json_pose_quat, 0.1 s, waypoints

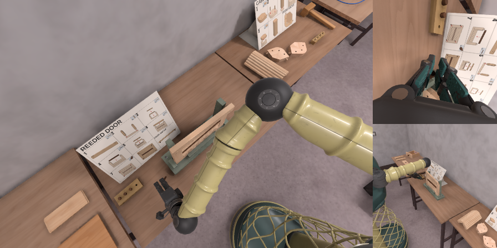R 812 -4 103, 70 -27 -66, 54 -41 74, 12. Base. Camera 660 -18 952, 19 -34 -92, -90 -44 -3
{"arm": {"position": [0.812, -0.004, 0.103], "rotation": [0.315, 0.796, 0.443, 0.266], "gripper": 0.012}, "base": [0.000, 0.000, 0.000]}

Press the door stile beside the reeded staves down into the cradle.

{"arm": {"position": [0.850, 0.017, 0.107], "rotation": [0.269, 0.862, 0.249, 0.350], "gripper": 0.000}}
